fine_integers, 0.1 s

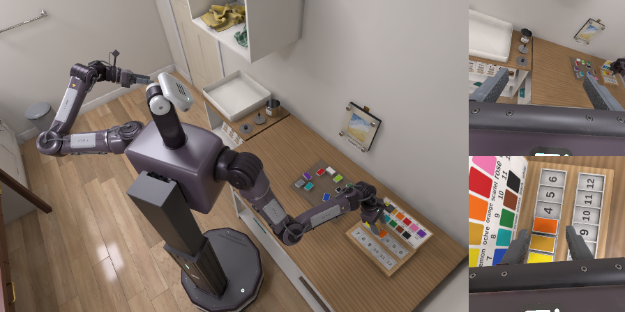R 285 -725 78, -17 -52 -84, -95 31 0, 54. L 371 366 543, 57 -66 -48, -56 -75 36, 110. Base. Camera -377 -484 1260, 53 34 -78, 41 -90 -11
28474,-72459,7750,15470,-21393,4577,5399,37117,36638,54269,22276,-4935,10791,11000,0,0,0

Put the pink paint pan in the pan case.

28902,-69271,8143,18373,-19407,5420,5399,37075,36710,54266,22265,-4934,10807,11000,-1,6,-1
